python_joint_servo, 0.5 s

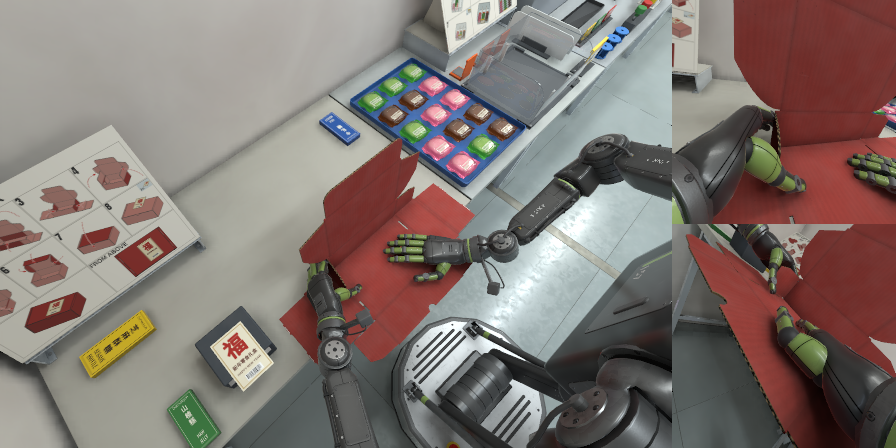R joints 47 31 -107 102 -34 -39 95, 376 30 727, 30 29 -91, 64 65 42, 41, tips 74 92 59, 26 143 97, 3 153 102, -19 145 98, -40 123 85. L joints 3 51 -32 96 132 -9 -36, 472 214 810, 26 -76 -59, -96 -12 -27, 96, tips 16 8 124, 21 -107 124, 4 -107 125, -12 -107 122, -28 -105 102. Torso joints 435. Base. Camera 249 421 1597, 37 -31 -87, -64 -77 0
right.servo_j([0.815, 0.542, -1.865, 1.778, -0.601, -0.673, 1.655])
right.gripper.move(0.041)
right.move_thumb(0.074, 0.092, 0.059)
right.move_index(0.026, 0.143, 0.097)
right.move_middle(0.003, 0.153, 0.102)
right.move_ring(-0.019, 0.145, 0.098)
right.move_little(-0.040, 0.123, 0.085)
left.servo_j([0.050, 0.894, -0.550, 1.667, 2.303, -0.158, -0.620])
left.gripper.move(0.096)
left.move_thumb(0.016, 0.008, 0.124)
left.move_index(0.021, -0.107, 0.124)
left.move_middle(0.004, -0.107, 0.125)
left.move_ring(-0.012, -0.107, 0.122)
left.move_little(-0.028, -0.105, 0.102)
torso.move(0.435)
base.move(0.000, 0.000, 0.000)

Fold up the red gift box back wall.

right.servo_j([0.849, 0.520, -1.906, 1.759, -0.483, -0.674, 1.610])
right.gripper.move(0.028)
right.move_thumb(0.074, 0.093, 0.059)
right.move_index(0.030, 0.137, 0.104)
right.move_middle(0.005, 0.143, 0.112)
right.move_ring(-0.013, 0.139, 0.103)
left.servo_j([0.030, 0.839, -0.522, 1.628, 2.282, -0.190, -0.664])
left.move_thumb(0.013, 0.014, 0.122)
left.move_index(0.023, -0.102, 0.126)
left.move_middle(0.004, -0.107, 0.126)
left.move_ring(-0.012, -0.106, 0.122)
